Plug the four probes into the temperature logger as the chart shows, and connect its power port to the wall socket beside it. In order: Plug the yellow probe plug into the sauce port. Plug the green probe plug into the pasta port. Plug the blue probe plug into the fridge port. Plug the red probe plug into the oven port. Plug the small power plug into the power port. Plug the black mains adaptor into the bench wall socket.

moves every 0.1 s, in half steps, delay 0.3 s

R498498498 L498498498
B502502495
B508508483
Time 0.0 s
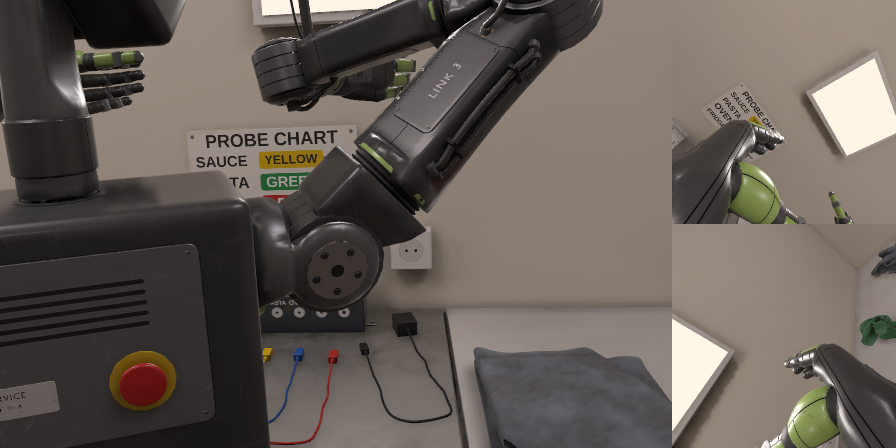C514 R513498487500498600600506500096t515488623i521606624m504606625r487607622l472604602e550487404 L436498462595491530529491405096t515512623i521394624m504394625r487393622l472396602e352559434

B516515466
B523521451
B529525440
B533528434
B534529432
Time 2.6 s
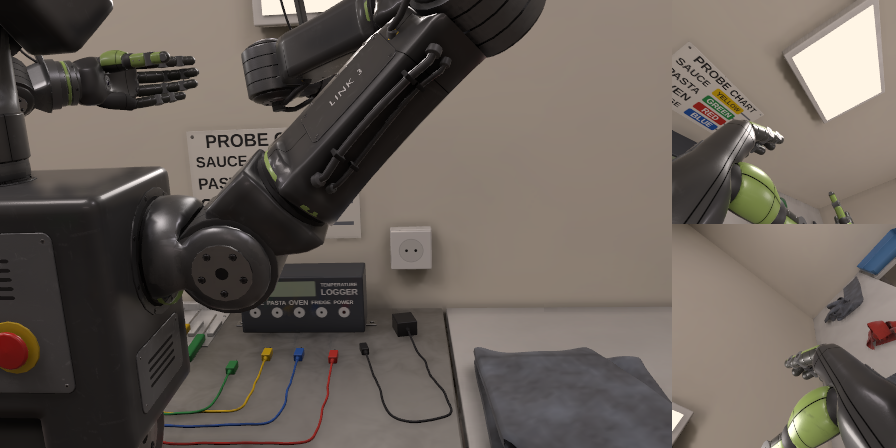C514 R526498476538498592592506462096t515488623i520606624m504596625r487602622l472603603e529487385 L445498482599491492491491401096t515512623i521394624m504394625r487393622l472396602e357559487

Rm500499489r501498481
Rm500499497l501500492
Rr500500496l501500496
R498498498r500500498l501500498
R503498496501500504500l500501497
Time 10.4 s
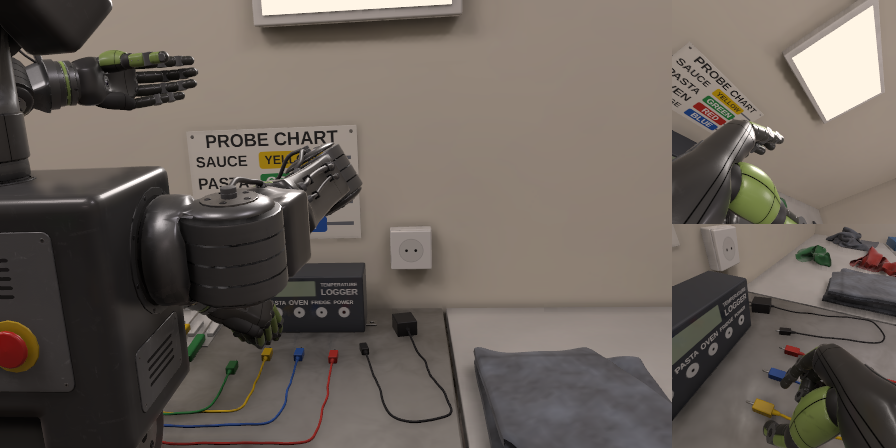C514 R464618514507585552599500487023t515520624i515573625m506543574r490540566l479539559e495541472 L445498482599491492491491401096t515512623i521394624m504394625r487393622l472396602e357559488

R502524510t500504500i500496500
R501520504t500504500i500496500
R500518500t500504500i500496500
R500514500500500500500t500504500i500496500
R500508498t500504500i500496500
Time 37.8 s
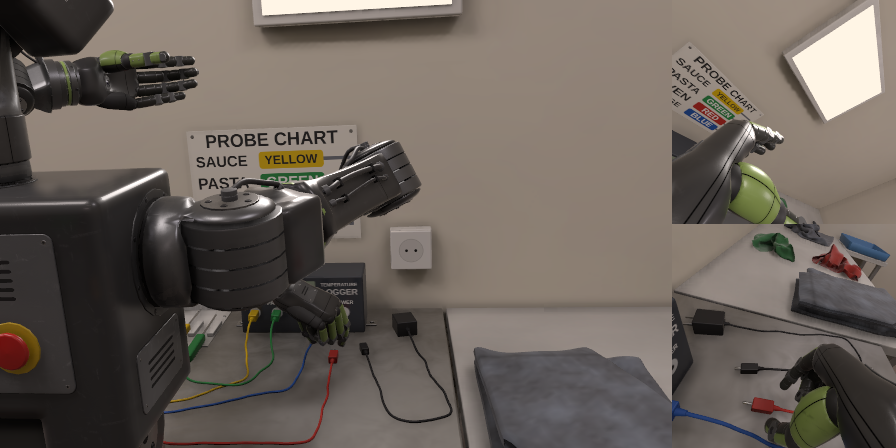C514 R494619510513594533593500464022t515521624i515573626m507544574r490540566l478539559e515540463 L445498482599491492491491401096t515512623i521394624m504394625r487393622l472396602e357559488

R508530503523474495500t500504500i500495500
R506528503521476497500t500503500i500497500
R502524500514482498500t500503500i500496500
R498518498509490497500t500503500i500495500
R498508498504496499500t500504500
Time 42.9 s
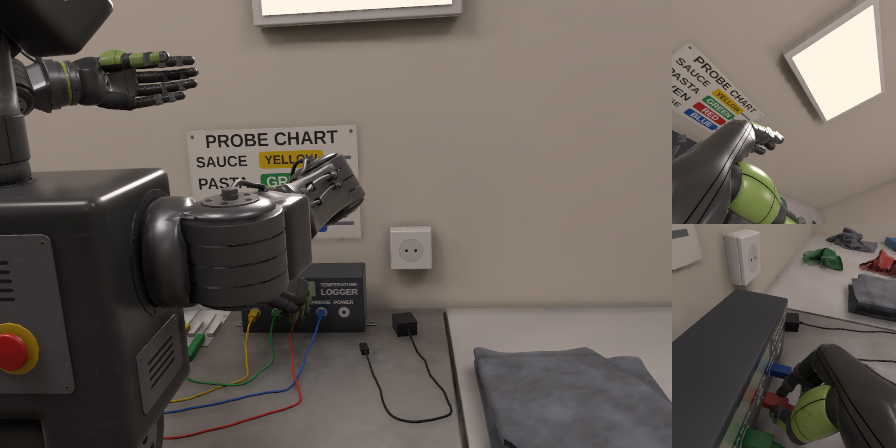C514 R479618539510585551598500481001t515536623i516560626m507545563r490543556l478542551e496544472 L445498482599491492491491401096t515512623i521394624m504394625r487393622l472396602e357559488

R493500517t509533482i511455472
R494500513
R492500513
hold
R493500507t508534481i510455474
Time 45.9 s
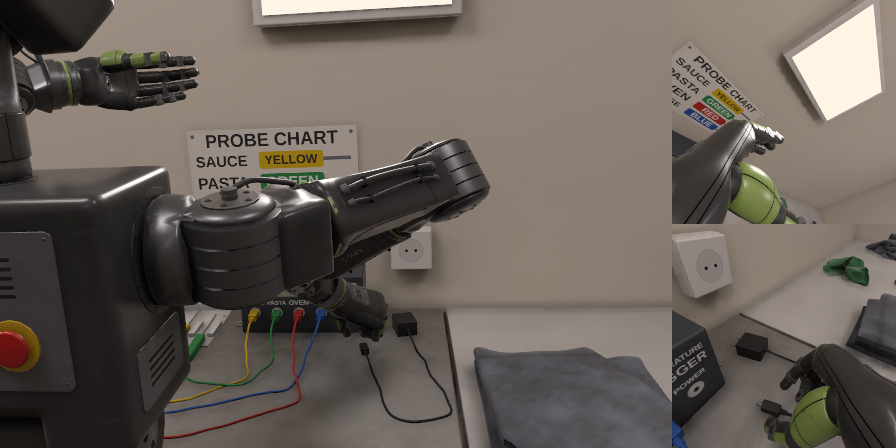C514 R511620516495585552600500509021t515522625i515573625m506543573r490541566l478540559e534539447 L446498482599491492491491401096t515512623i521394624m504394625r487393622l472396602e357559487

hold
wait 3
R497508504t500505500i500495500
R499520508
R499524508t500505500i500495500
R499520504t500505500i500495500
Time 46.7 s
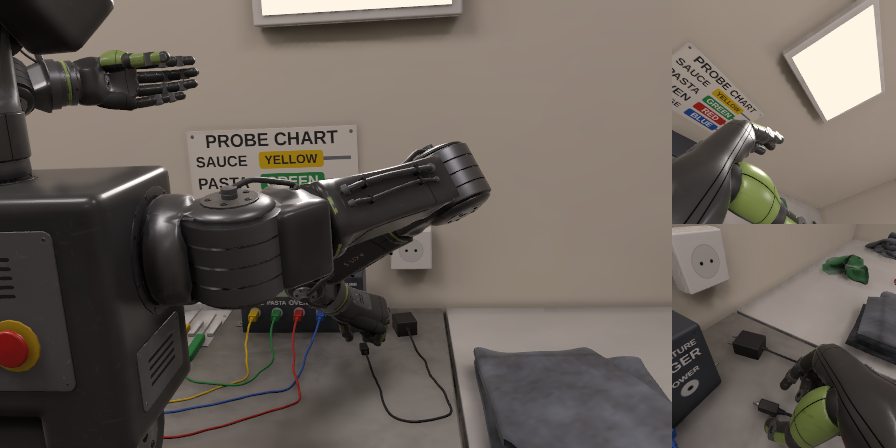C514 R511621516495585552600500509021t515522625i515573625m506543573r490541566l479539560e534539447 L445498482599491492491491401096t515512623i521394624m504394625r487393622l472396602e357559487

R498516500t500505500i500495500
R498514500t500505500i500494500
R498508500t500504500i500494500
Rt500505500i501494500
Rt500505500i501494500
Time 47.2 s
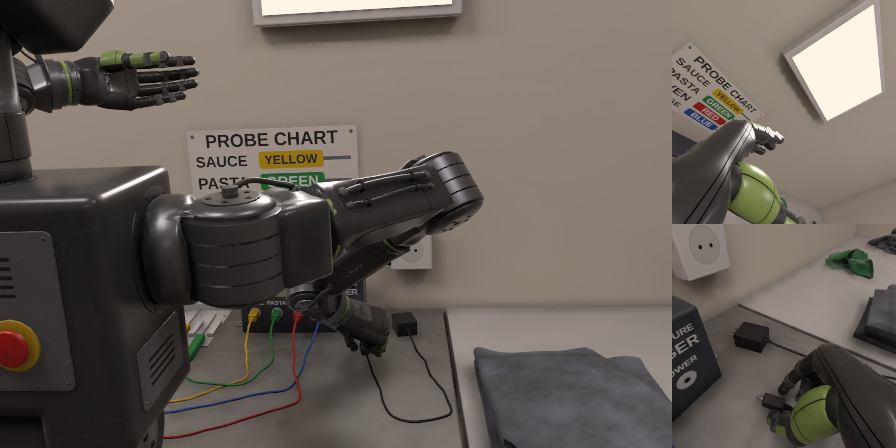C514 R511627517495585552600500509009t515530625i515565626m506543573r490541566l479539560e532543449 L445498482599491492491491401096t515512623i521394624m504394625r487393622l472396602e357559487

Rt500501499i500498499
Rt500505498i500494498r500500499l500500499
R498494498t501509496i502490496m500500497r500500497l500500497
R496476501t501512496i502488496
R493456505m500500497r500500497l501500497
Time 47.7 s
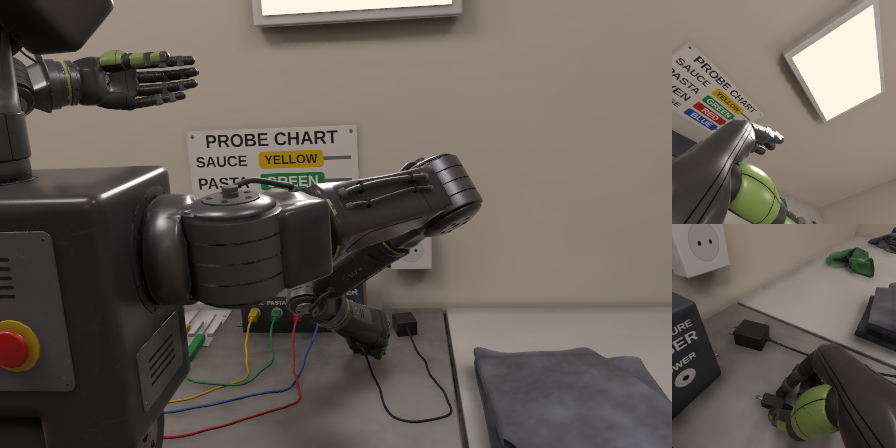C514 R511628518496585552600500509003t515533625i516559626m506543574r490541566l479539560e532543449 L445498482599491492491491401096t515512623i521394624m504394625r487393622l472396602e357559487

R486454512500506500500m500500497r499500497l501501497
R479464519500514500500m500500497 L496498497
R471476530500522500500m500500497r500500497l500500498
R468486536500528500500m500500497l500500498
R468494534500528498500m500500497r500501497l500500498
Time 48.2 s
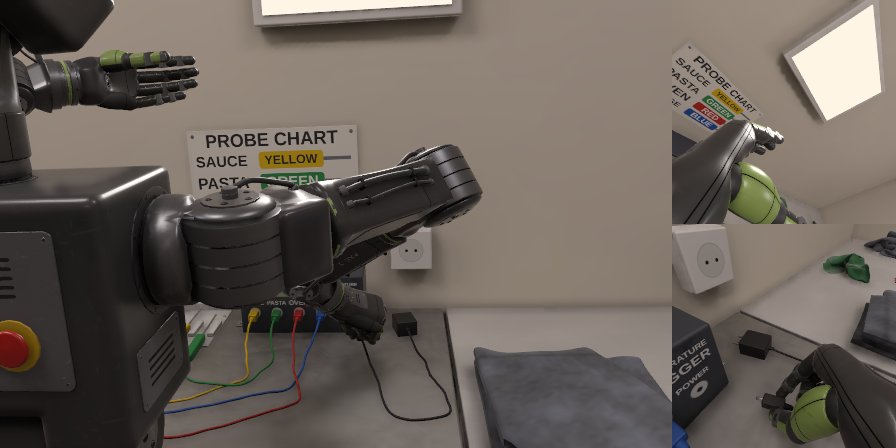C514 R509620519497585552600500506002t515534624i516558625m506544570r490541561l479540555e532540449 L446498482599491492491491401096t515512623i521394624m504394625r487393622l472396602e357559487

R471496532500526498500
R479498531500516500500m500500497r500501498l500501498
R489500531500506500500
R497500518500502500500
Rt502511497m500501499r499501499l500501499
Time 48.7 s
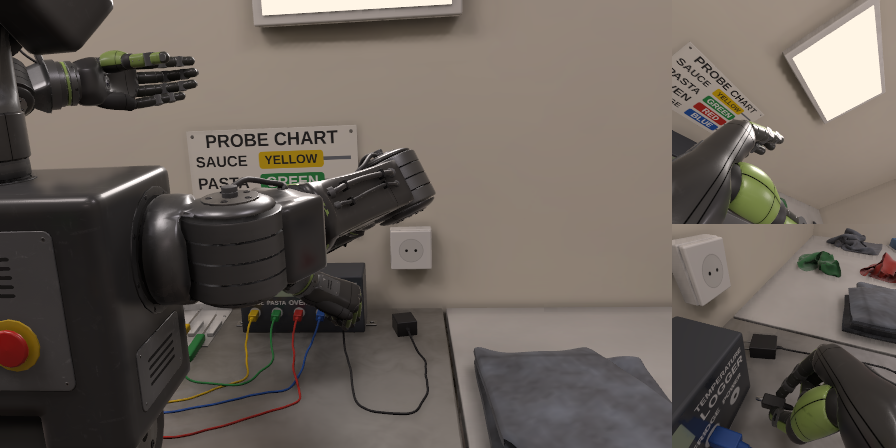C514 R502618529509585552598500482002t515534624i516558625m506544565r490541558l479540552e519542461 L445498483599491492491491401096t515512623i521394624m504394625r487393622l472396602e357559487

hold
R498496498
hold
R500498502500498500500
R501498504
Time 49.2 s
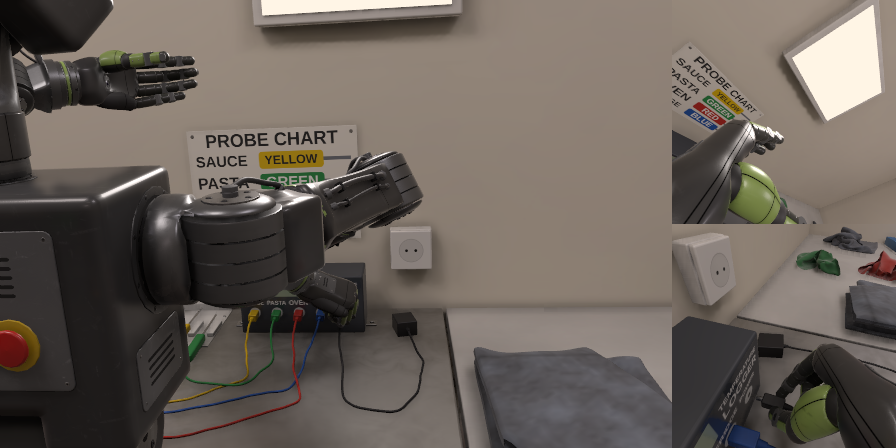C514 R502618532510585551598500480002t515534624i516558625m506545563r490542556l478542551e515543463 L445498482599491492491491401096t515512623i521394624m504394625r487393622l472396602e357559487

R503498507500498500500
R503496507500496500500
R501496504
R501496504
R499498506
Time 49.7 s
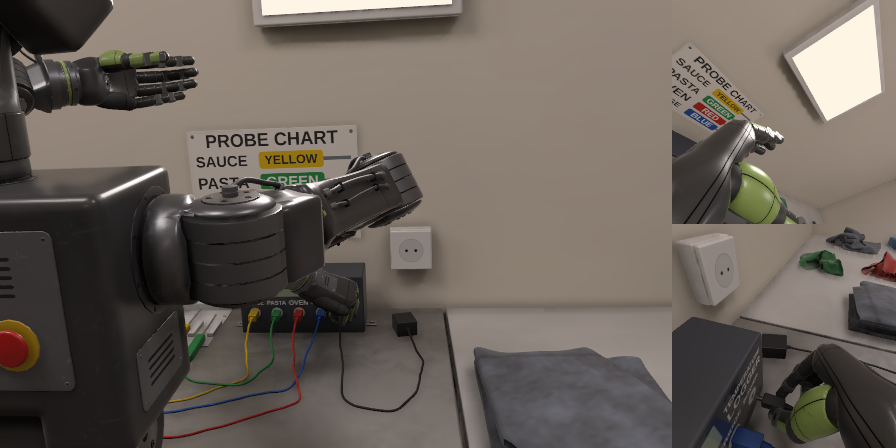C514 R502618534509585551598500482002t515534624i516558625m506545563r490542556l478542551e515543463 L445498482599491492491491401096t515512623i521394624m504394625r487393622l472396602e357559487

R499498506
hold
hold
hold
hold
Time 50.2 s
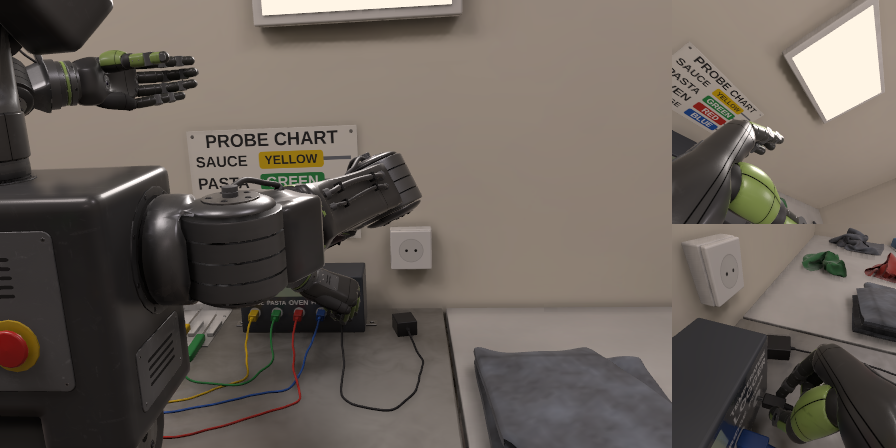C514 R503618535509586551599500483002t515534624i516558625m506545563r490542556l478542551e515543464 L445498482599491492491491401096t515512623i521394624m504394625r487393622l472396602e357559487

hold
hold
hold
hold
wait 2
R498498502
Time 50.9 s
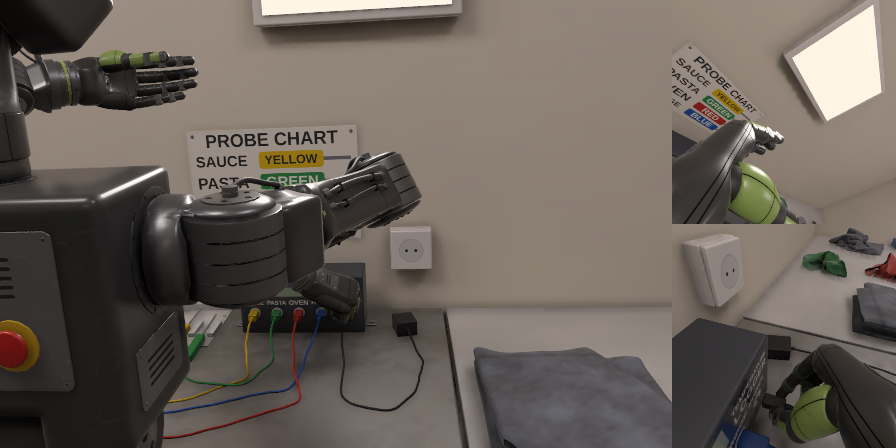C514 R503618535509586551599500483002t515535624i516558625m506545563r490542556l478542551e515543464 L445498482599491492491491401096t515512623i521394624m504394625r487393622l472396602e357559487

R495498503t503521492i504479491m500500501r500500501l501500501
Rt505535482i507466480
R493496503t507541476i510459473
R493496505t507541476r500501500
R493498505i510459472m500500499r500501499
R493498507502500500500i510458472l500500499
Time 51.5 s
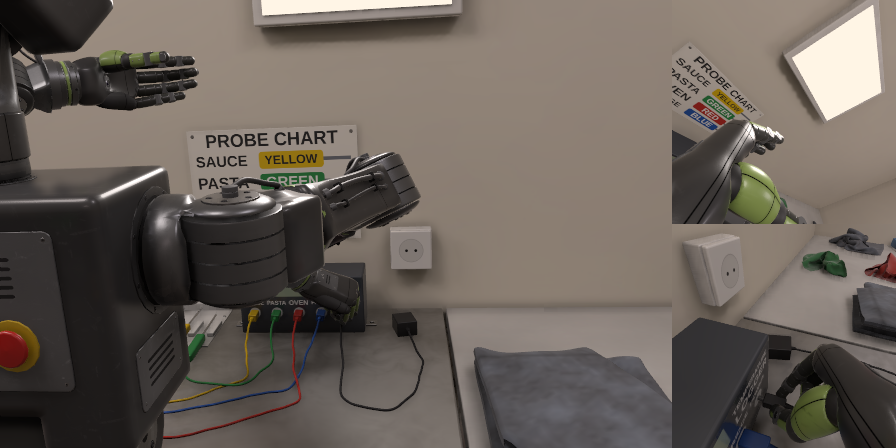C514 R503618536509586551599500483000t515537623i516558625m506545564r490542557l479542551e515544464 L445498482599491492491491401096t515512623i521394624m504394625r487393622l472396602e357559487

R492498511t506538477i510457471
R494498513
R494498515t507536478i511454470
R494498515
R491498517t507534480i511452469
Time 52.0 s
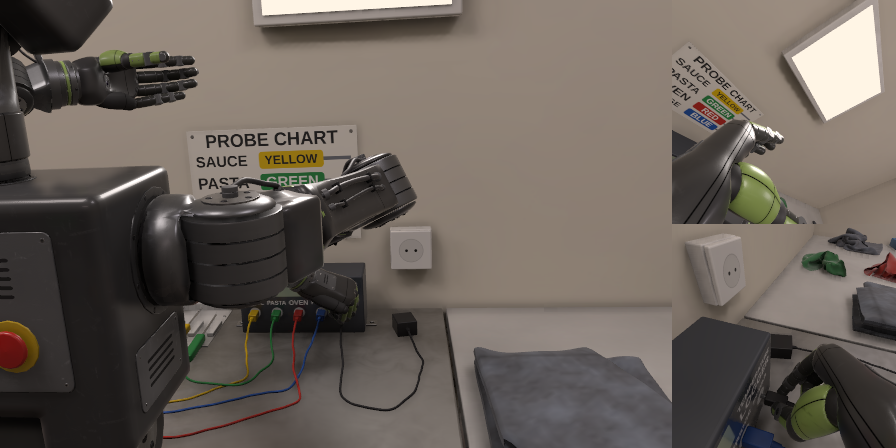C514 R502618536509585551598500482000t515540622i515561625m507545563r490543556l478542551e513544464 L445498482599491492491491401096t515512623i521394624m504394625r487393622l472396602e357559487

R491498519t508532481i512451468
R489498519
R489498519t510530483i512449467
R491498521t509532480i511451471
hold
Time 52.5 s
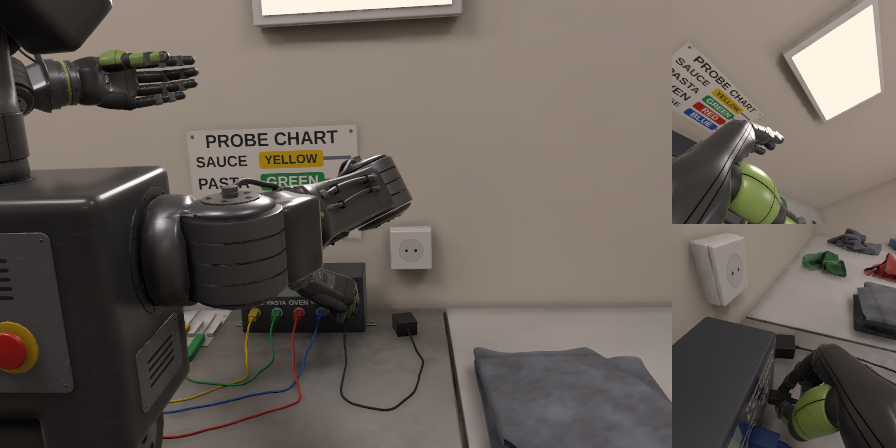C514 R502618538510586551598500481000t512544621i515565626m507545563r490543556l478542551e512545465 L445498482599491492491491401096t515512623i521394624m504394625r487393622l472396602e357559487

R491498517
R492496511
R493496503
R496496499
R497496495
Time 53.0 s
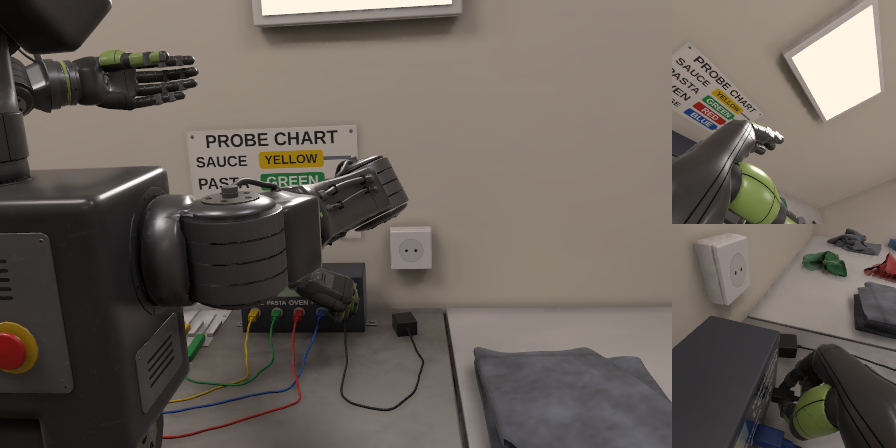C514 R501618539510586551598500481000t510548619i514568626m506545563r490543556l478542551e511545466 L445498482599491492491491401096t515512623i521394624m504394625r487393622l472396602e357559487

hold
hold
hold
R494498501
R492500501
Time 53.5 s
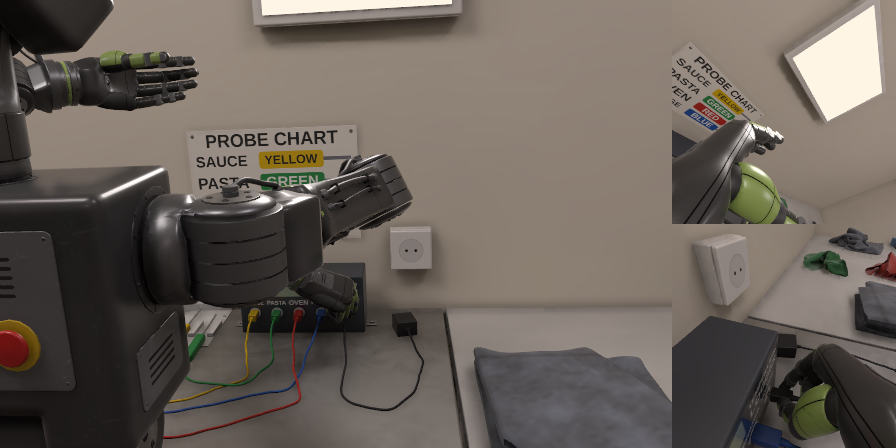C514 R501618538509585551598500482000t512547619i515568626m506545563r490543556l478542551e512544465 L445498483599491492491491401096t515512623i521394624m504394625r487393622l472396602e357559487

R491500505t508529481i511448470
R491498507
R491498509
R490498513
Rt508528483i511447470
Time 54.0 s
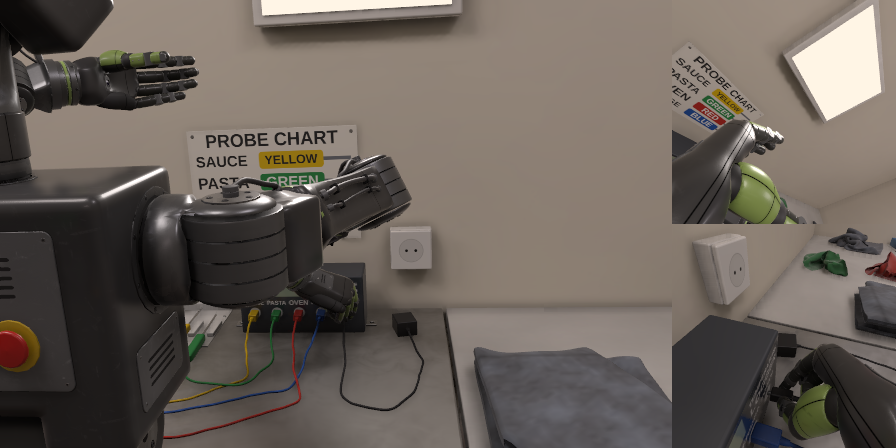C514 R501619538510585551598500482000t511547619i515568626m506545563r490543556l478542551e512545465 L445498482599491492491491401096t515512623i521394624m504394625r487393622l472396602e357559488

hold
hold
R495498503t508520488i510451476r500500499
R500498498t506513494i508457483m500501499
R505496497t505508497i507463487
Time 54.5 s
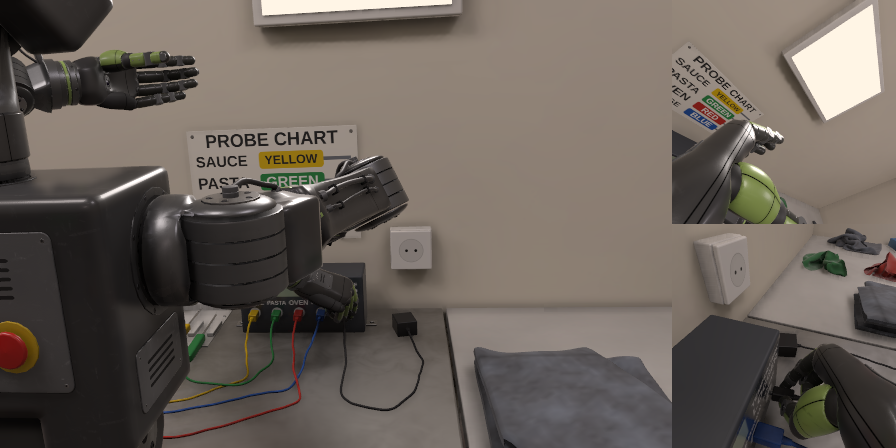C514 R500619539510585551598500481000t510549619i514570626m506545563r490543556l478542551e511545466 L446498482599491492491491401096t515512623i521394624m504394625r487393622l472396602e357559487

R505496495t504507498i505468490
R504496499t504509497i504476492
R504496501t503510496i501481494m500500501
Rt504510496i497484494
Rt505510497i500486496
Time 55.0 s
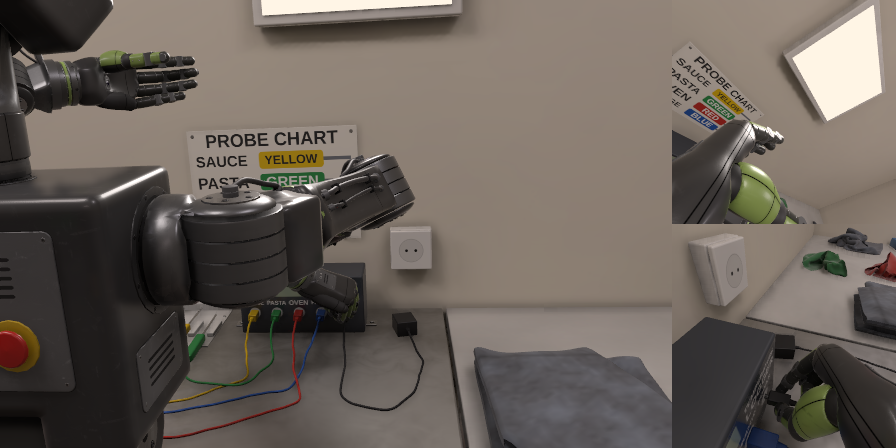C514 R502619537510585551598500482000t511540622i521562627m506546562r490543556l478542550e513544465 L445498482599491492491491401096t515512623i521394624m504394625r487393622l472396602e357559487

Rt506510497i501487496
hold
Rt506510497i502488496
Ri501488496
hold
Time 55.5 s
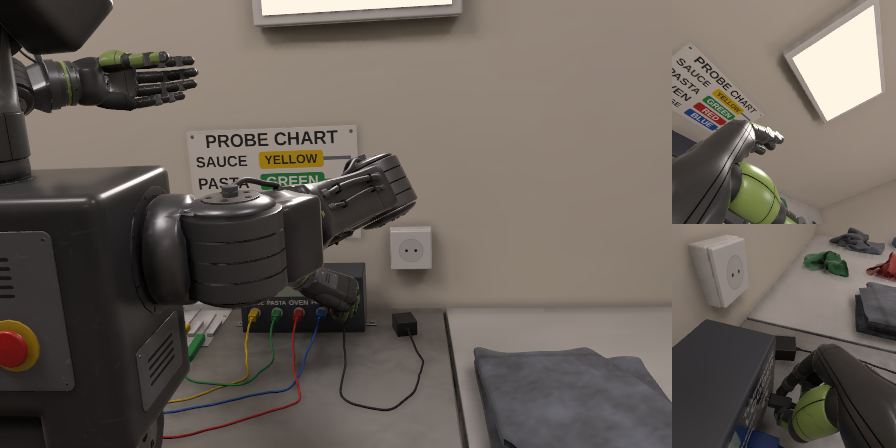C514 R503618538509585552598500483001t510538623i516561626m507546563r490543556l478542550e514544464 L445498482599491492491491401096t515512623i521394624m504394625r487393622l472396602e357559487

R498500490i501489497
R497500479t505510497
R500502472t504511497
R503506470t502512496e509496495
R505514466
R505520466
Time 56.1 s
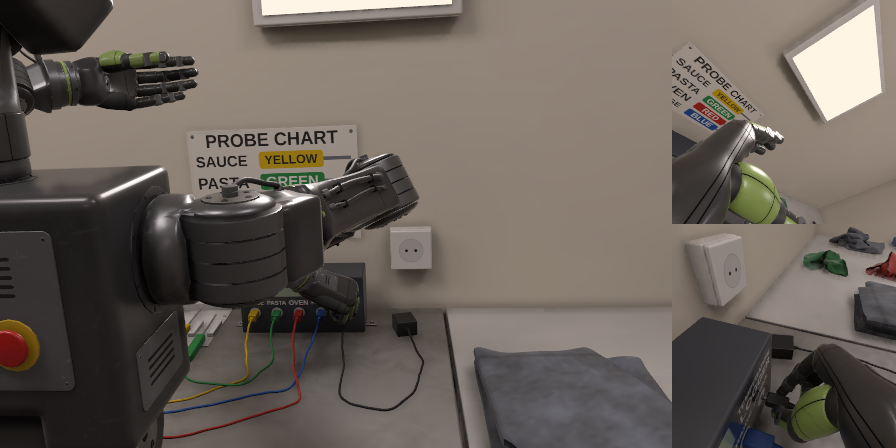C514 R502619536509585552598500483001t513537623i516561626m507546563r490543556l478542550e515544464 L445498483599491492491491401096t515512623i521394624m504394625r487393622l472396602e357559487

R504522472
R502520484
R499520492
R499520496t501510496
hold
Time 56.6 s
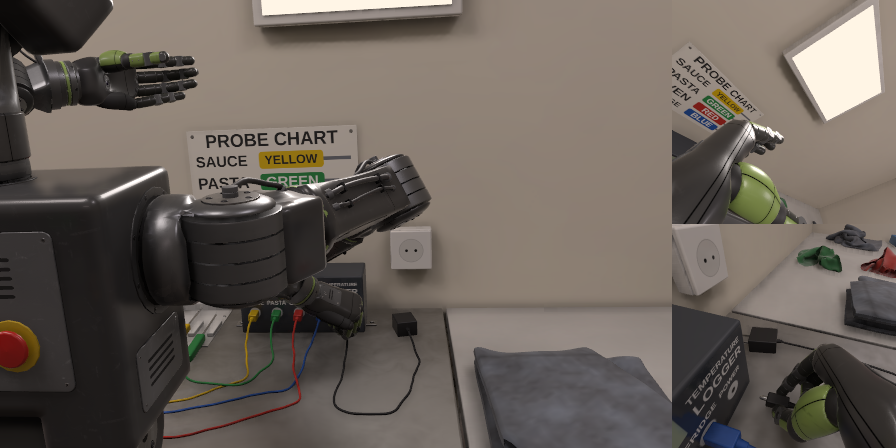C514 R504623528509585552598500483001t513538623i516561626m507546563r490543556l478542550e518545462 L445498482599491492491491401096t515512623i521394624m504394625r487393622l472396602e357559488

R498502500
hold
hold
Rt502508498i501491498
Rt500503499i500497499
